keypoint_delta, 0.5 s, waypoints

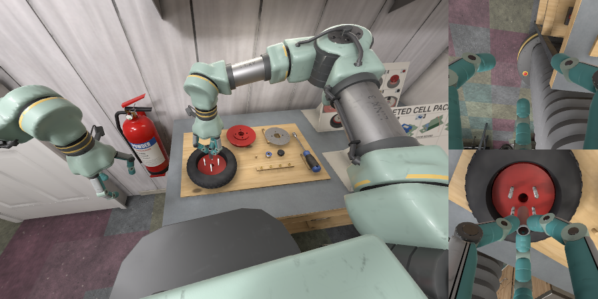R -48 419 359, 0 100 0, 96 0 26, 10, tips 0 -13 146, 12 7 146, -11 6 147. L -314 406 228, 0 100 1, 70 0 71, 70, tips 0 43 147, 37 -21 147, -37 -21 147. Base. Head -13 49. Camera 555, 0 76 65, 100 0 0

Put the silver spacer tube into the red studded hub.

R500546500511500504491499499t500510495i486494492m514492492 L498500500507499503501501497i500500500m500500500 B500500500
